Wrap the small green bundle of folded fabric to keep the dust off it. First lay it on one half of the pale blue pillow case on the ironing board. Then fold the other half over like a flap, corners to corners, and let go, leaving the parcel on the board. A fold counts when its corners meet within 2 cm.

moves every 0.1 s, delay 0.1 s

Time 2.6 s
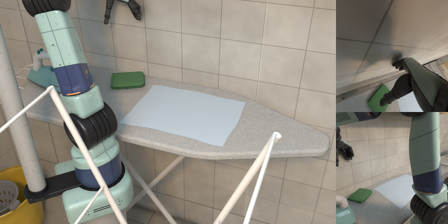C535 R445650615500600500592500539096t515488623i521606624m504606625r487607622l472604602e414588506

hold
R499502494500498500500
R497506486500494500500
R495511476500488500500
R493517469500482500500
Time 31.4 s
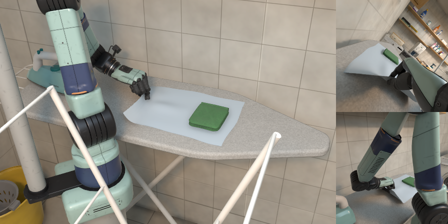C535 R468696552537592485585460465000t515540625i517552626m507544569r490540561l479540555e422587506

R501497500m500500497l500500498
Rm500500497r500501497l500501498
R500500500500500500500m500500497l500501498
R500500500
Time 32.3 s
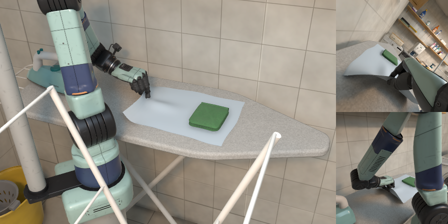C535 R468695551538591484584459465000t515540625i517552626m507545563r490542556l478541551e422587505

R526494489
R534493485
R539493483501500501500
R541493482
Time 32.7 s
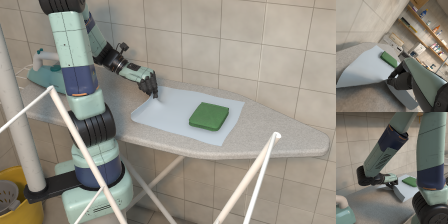C535 R477693548537591484584460465000t515541625i517552626m507545563r490543556l478542551e426586501

R542495482501500502500
R542497482501500503500
R542498482502500503500
R541498482502500503500
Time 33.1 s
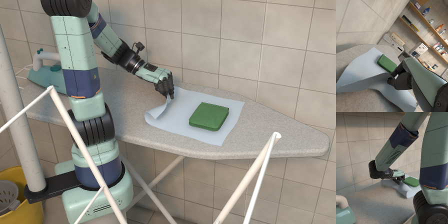C535 R491691543534593485586463464000t515542625i517552626m507545563r490543556l478542551e430585494

R541498482
R541498482501500502500
R538499483501500502500
R532499486
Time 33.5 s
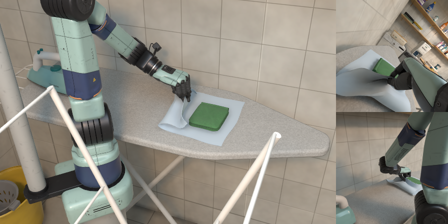C535 R504691537531594487587466464000t514542625i517552626m507545563r490543556l478542551e432585491

R521499490
R511499495
hold
hold
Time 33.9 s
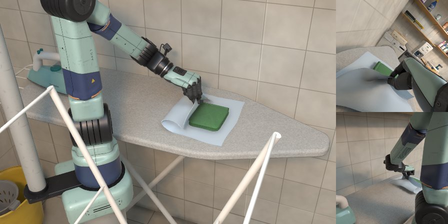C535 R511691534530594487587467463000t514542625i517552626m507545563r490543556l478542551e432585491

hold
hold
hold
R508497496499500498500
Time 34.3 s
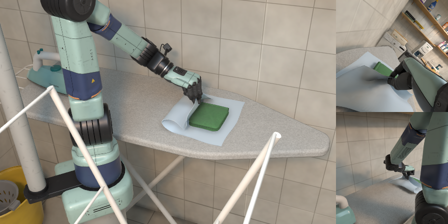C535 R512691534531594487587467463000t514542625i517552626m507545563r490543556l478542551e432585491

R517494492499500497500
R527492488499500497500
R531493486
R531495487
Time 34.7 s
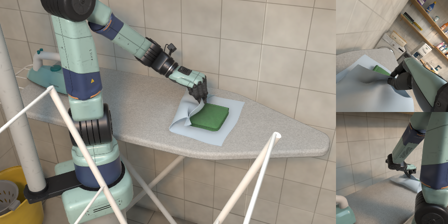C535 R517689531533593486586464464000t514542625i517552626m507545563r490543556l478542551e432585491

R527496488
R518498492
R509499495
hold
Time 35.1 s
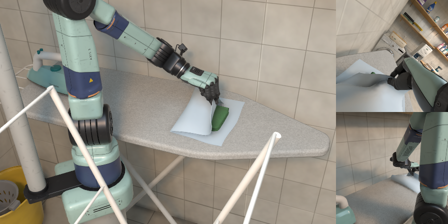C535 R526688528533593486586464464000t514542625i517552626m507545563r490543556l478542551e431585494

hold
hold
hold
hold
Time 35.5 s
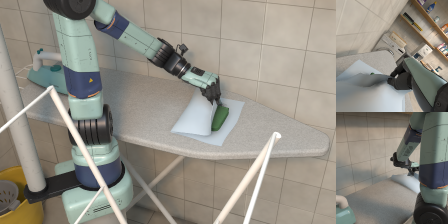C535 R526688528533593486586464464000t514542625i517552626m507545563r490543556l478542551e431585495

R501501500
R504504499
R509508497e497502522
R513510495
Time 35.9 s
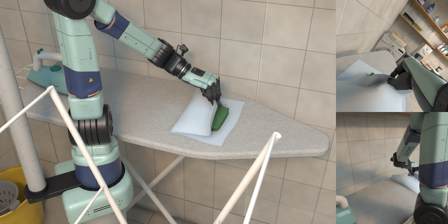C535 R527688528533593486586464464000t514542625i517552626m507545563r490543556l478542551e431585495

R516510494
R517509494500500501500
R516507494501500502500
R511504495
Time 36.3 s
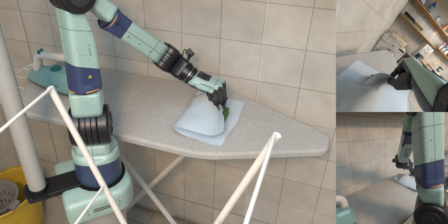C535 R532692526533593486586465464000t514542625i517552626m507545563r490543556l478542551e430586505

hold
hold
hold
hold
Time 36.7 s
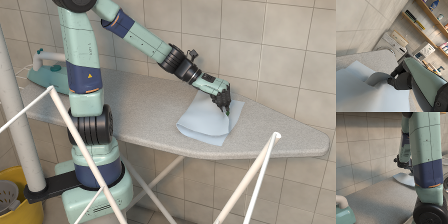C535 R534692525531594487587466464000t514542625i517552626m507545563r490543556l478542551e431587508

hold
hold
R502501499501500503500t504531484i506469483
R505501498502500506500t503519491i504481491m500499502r500499502l500499501
